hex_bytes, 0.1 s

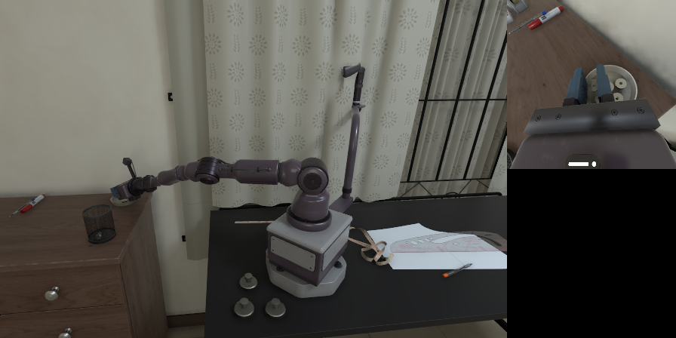R -526 480 1001, -86 34 39, 41 0 91, 19. Camera 607, 0 36 93, 100 -1 0

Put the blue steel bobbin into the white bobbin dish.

7DA80182B800800800DD2
